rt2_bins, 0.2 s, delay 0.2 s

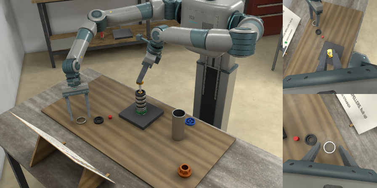R 796 -273 946, 23 32 -92, 82 -57 0, 77. L 565 -60 1140, 18 -35 -92, -89 -46 0, 18. Base. Camera 1461 748 1913, -60 -54 -58, -65 76 -4

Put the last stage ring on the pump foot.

0 128 128 122 128 128 128 102 128 128 122 129 128 129 236 128 128 128
